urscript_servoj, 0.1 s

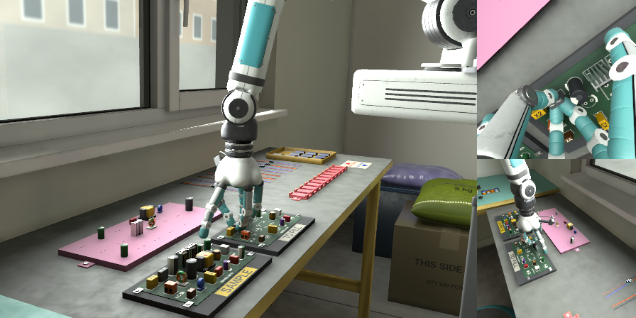R joints -37 50 118 0 12 -158, 396 253 18, 0 0 -100, -97 -26 0, 5, tips 0 -10 146, 89 -29 145, 6 8 147, -7 9 146, -89 -29 145. Torso joints 762. Camera -272 999 348, 66 -73 -18, -74 -67 3
servoj([-0.6422, 0.8654, 2.0597, 0.0056, 0.2160, -2.7641])
rq_move(246)
set_thumb([0.000, -0.010, 0.146])
set_index([0.089, -0.029, 0.145])
set_middle([0.006, 0.008, 0.147])
set_ring([-0.007, 0.009, 0.146])
set_little([-0.089, -0.029, 0.145])
set_torso([0.762])

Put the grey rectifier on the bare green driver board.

servoj([-0.6419, 0.8673, 2.0591, 0.0060, 0.2153, -2.7648])
set_thumb([0.000, -0.011, 0.146])
set_index([0.089, -0.029, 0.146])
set_middle([0.006, 0.009, 0.147])
set_ring([-0.007, 0.010, 0.146])
set_little([-0.089, -0.029, 0.146])
